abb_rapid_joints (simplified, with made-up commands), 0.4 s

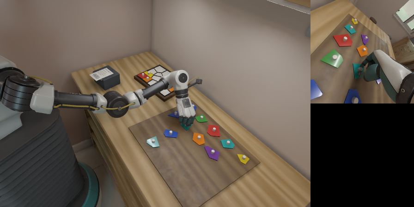R joints 62 30 42 -20 -105 95, 503 -608 29, 0 1 -100, -58 -82 0, 1, tips 15 35 124, 16 60 125, 7 43 70, -10 40 62, -21 39 56. Torso joints 233. Base. Camera -162 -820 772, 63 37 -68, 54 -84 4
MoveAbsJ [61.5,29.9,42.0,-19.8,-105.4,95.1], v10, fine, tool0;
g_MoveTo 1.3;
Set_thumb [14.9,35.4,124.5];
Set_index [15.8,59.9,125.2];
Set_middle [6.8,43.4,69.9];
Set_ring [-10.0,40.1,62.3];
Set_little [-21.0,39.4,56.2];
Set_torso [233.4];
Set_base [0.0,0.0,0.0];

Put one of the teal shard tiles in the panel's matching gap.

MoveAbsJ [65.3,30.7,44.7,-21.9,-110.2,91.1], v150, fine, tool0;
g_MoveTo 0.0;
Set_thumb [15.1,40.5,123.0];
Set_index [16.6,55.0,123.7];
Set_middle [6.8,43.3,68.6];
Set_ring [-10.1,41.0,61.7];
Set_little [-20.5,40.1,55.7];
Set_base [0.1,0.0,0.0];
